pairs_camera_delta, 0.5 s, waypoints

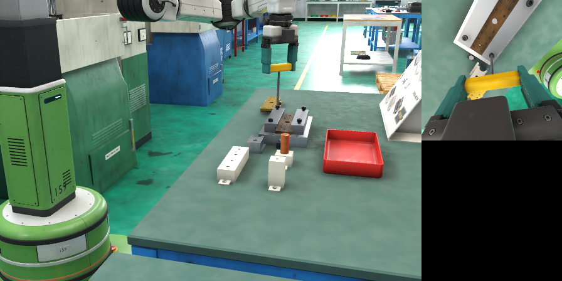R 202 -214 1346, 1 95 31, -86 16 -48, 83. Base. Camera 398, -1 -95 -31

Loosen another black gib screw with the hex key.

position x=+0 y=+1 z=+0 rotation rx=-0.4 ry=-59.1 rz=-19.3 grip=-9 | base forward=+0 left=+0 turn_left=+0.0
